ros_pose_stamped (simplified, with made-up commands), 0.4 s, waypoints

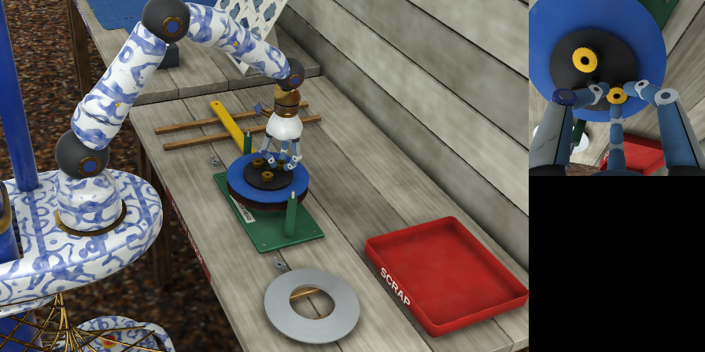R 541 2 137, 0 0 -100, 99 -12 0, 22, tips 0 -19 146, 17 9 146, -17 9 147. Base. Camera -60 -1129 1063, 35 71 -61, 91 -40 6
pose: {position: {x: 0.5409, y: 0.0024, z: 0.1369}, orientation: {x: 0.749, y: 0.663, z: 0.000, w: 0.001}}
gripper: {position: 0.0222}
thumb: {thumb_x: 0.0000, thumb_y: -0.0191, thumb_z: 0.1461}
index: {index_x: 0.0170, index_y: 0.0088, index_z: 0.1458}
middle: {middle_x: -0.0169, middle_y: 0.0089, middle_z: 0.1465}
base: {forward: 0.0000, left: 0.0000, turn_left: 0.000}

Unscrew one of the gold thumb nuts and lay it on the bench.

pose: {position: {x: 0.5409, y: 0.0023, z: 0.1378}, orientation: {x: 0.353, y: 0.936, z: -0.003, w: -0.001}}
gripper: {position: 0.0073}
thumb: {thumb_x: 0.0000, thumb_y: -0.0066, thumb_z: 0.1401}
index: {index_x: 0.0022, index_y: 0.0006, index_z: 0.1379}
middle: {middle_x: 0.0009, middle_y: 0.0005, middle_z: 0.1374}
base: {forward: 0.0000, left: 0.0001, turn_left: 0.000}
